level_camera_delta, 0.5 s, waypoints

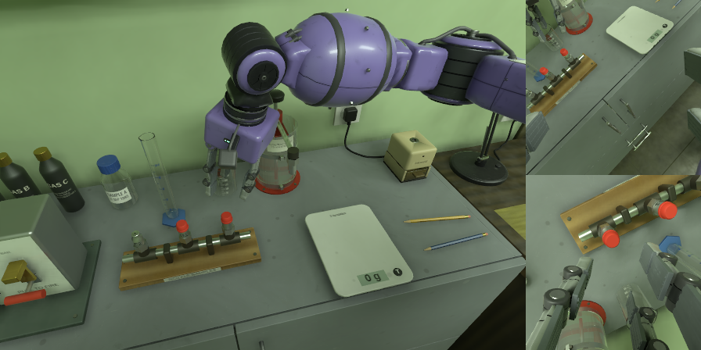R -69 386 423, -21 97 13, -89 -25 39, 44. L -33 253 41, 22 63 75, 92 13 -38, 128. Camera 1456, -2 66 75, 100 3 0

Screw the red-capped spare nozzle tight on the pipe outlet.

R511467492517471511500 L500500500500500500500
